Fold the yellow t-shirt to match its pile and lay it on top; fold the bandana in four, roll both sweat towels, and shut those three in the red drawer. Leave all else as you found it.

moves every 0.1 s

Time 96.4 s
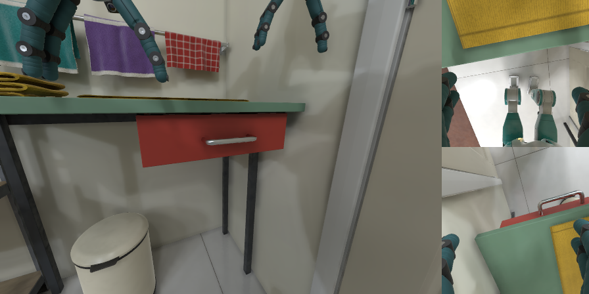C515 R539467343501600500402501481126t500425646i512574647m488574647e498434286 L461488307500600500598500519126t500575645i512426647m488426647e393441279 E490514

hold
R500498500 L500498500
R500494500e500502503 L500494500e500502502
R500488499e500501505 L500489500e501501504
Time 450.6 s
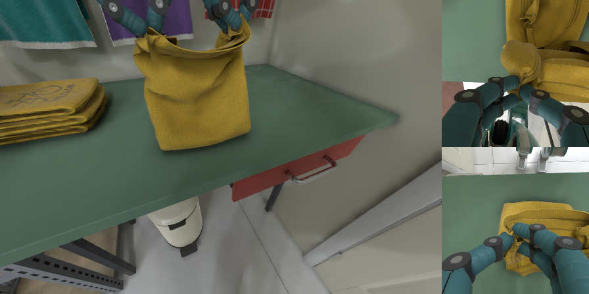C543 R506503316506599486409500459000t500490645i512505645m488506647e575455307 L479503304506599486591500541000t500513645i512497647m488498646e420436264 E485542

R492509518496500498500e483498501 L492509518496500498500
R492511518496500498500e482504502 L492512518496500498500
R493512517496500498500 L493513517496500498500
R493512517496500498500 L493513516495500499500
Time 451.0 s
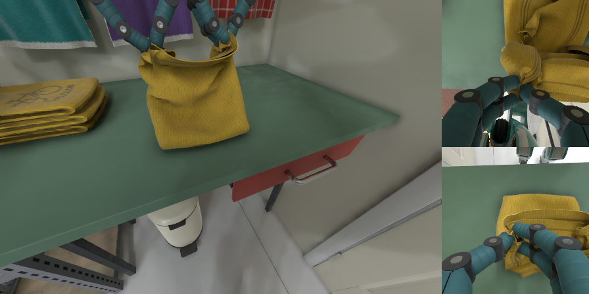C543 R503508324509597479409500459000t500490645i512505645m488506647e567456307 L476508312509597479591500541000t500513645i512497647m488498646e422442267 E485542

R493513516496500498500 L493513516496500499500
R493515514496500498500 L494515514496500498500
R494516513496500498500 L494517513496500498500
R494517513497500498500 L495518512496500498500
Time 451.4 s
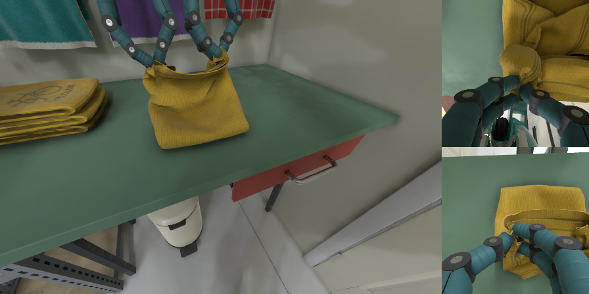C543 R500515330512595472409500459000t500490645i512505645m488506647e558460307 L473515318512595473591500541000t500513645i512497647m488498646e427450270 E485542

R495518512497500499500 L495518511496500499500
R496517510497500499500 L496517510497500499500
R498511505498500499500 L498511506498500499500
L499504502
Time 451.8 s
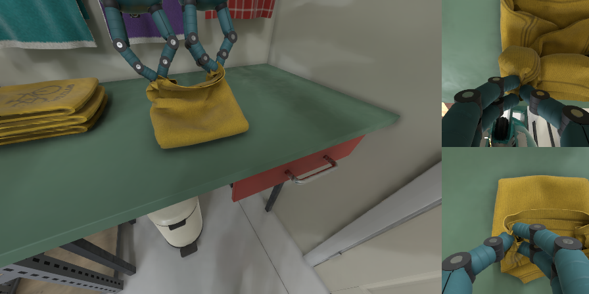C543 R499521333514594468409500459000t500490645i512505645m488506647e550464306 L472521321514594469591500540000t500513645i512497647m488498646e432456273 E485542

hold
R500500500
hold
R499500501t500520489m500483491 Lt500478489i500519490m500515492
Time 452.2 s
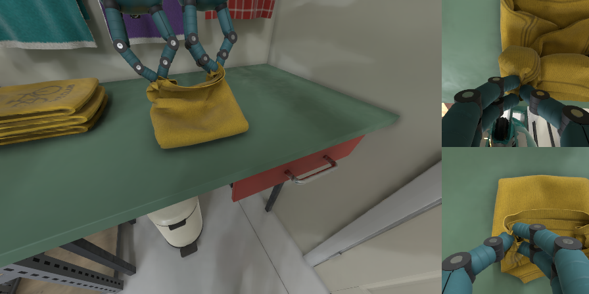C543 R499521333514594469409500459000t500490645i512505645m488506647e550464306 L472521321514594469591500540000t500513645i512497647m488498646e432456273 E485542

Rt500513493i500493496m500490494 L499500501t500485492i500510493m500507495
R500499502t500498498i500507499m500505498 L498499501501500500500t500499498i500494498m500492500
R501499503501500500500t500488501i500516501m500516500 L498499501t500509500i500485499m500482501
R500500503t500486501i500517501m500517500 L498499502501500501500t500512501i500481500m500481501
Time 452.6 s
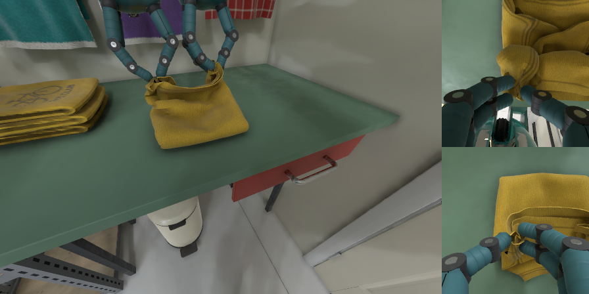C543 R499521334514594470409500459014t500484645i512515646m488515646e550464306 L471521322514594470591500541013t500517645i512488646m488487646e431456273 E485542

R500500503501500501500t500488502i500513502m500514501 L498500502
R500500502t500495501i500506501m500505501 L498500501501500500500i500493500m500494500
R501500502501500500500t500499500i500501500 L498500501501500500500t500501500i500498500
R500500502501500500500m500499500 L497500501
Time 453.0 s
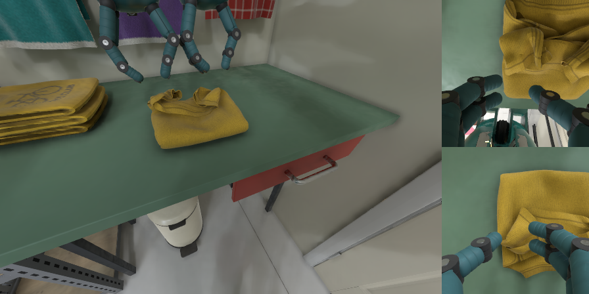C543 R499521335513595471409500459030t500476646i512523647m488523647e550464306 L470521322513595471591500540030t500524645i512477646m488477646e431456273 E485542

R500499503 L497500501501500501500
R500499503501500501500 L498500501
L499499501
hold
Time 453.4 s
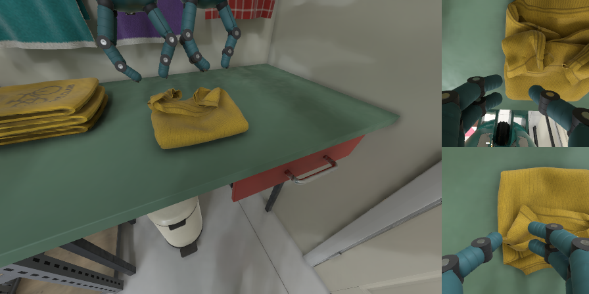C543 R499520336512595472409500459029t500476645i512522646m488522647e550464306 L469520323512595472591500540029t500524645i512477646m488477646e431455272 E485542

L500500500
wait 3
R501500497501493502500t500504500i500496500m500496500 L495496496502500501500
R500500494502487504500t500505500m500495500 L490493493504500501500
R500500493503484505500t500505500i500496500m500495500 L488491491505500501500
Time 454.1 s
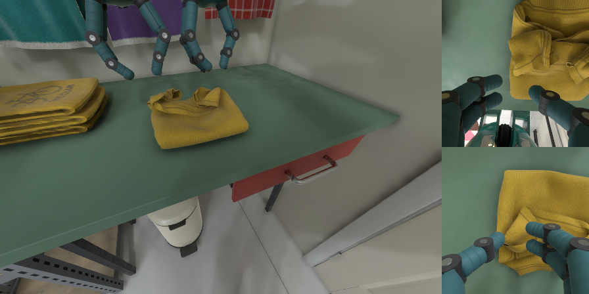C543 R499520335512596475415497448022t500480645i512519646m488519647e553464307 L466519321511596475591500540029t500524645i512477646m488477646e426453271 E485542

R499500493503484505500t500505500i500495500m500495500e512496501 L489492490504500502500
R499500493502484505500t500505500m500495500e512496501 L489492489504500502500
R498500493502484505500t500505500i500495500m500495500 L488493488504500502500e480484488
R498502492502484505500t500505500i500495500m500495500 L487496487504500502500
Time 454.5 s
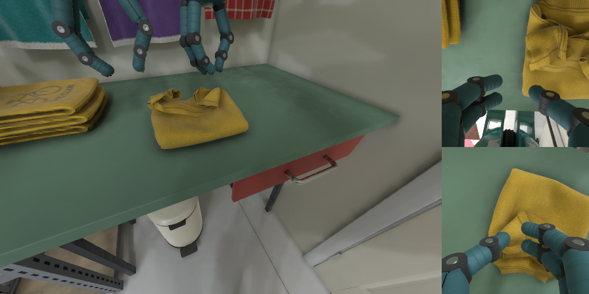C543 R498521332510598482430494428011t500486645i512514646m488513647e558463307 L461516316508598481591500541029t500524645i512477646m488477646e417447266 E485542

R498499492502484505500i500495500m500496500 L487494487504500502500
R498500492502485505500t500502499i500498499m500498499 L488496487504500502500
R498501491502485505500t500506497i500496498m500494498 L488498487504500501500
R498501492502484504500t500501500i500499500m500498500 L489499488503500501500
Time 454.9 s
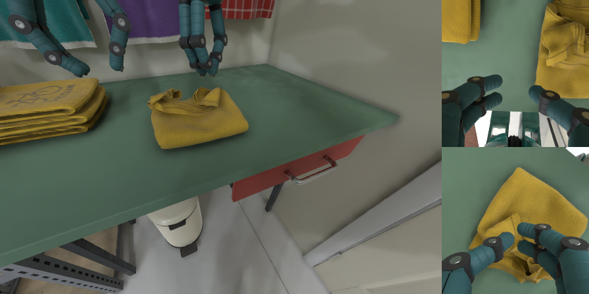C543 R497521328506599487450492414001t500491644i512510645m488508646e562463308 L456515310506599488591500541029t500524645i512477646m488477646e409443260 E485542

R497501493502483503500t500503499i500497499m500497499 L489500488502500501500
R496502492501483502500t500505498i500496499m500496498 L490500488
R496503491501484502500t500498501i500501501m500502501 L490500487501500501500
R495504491502484502500t500496502 L489500486501500501500
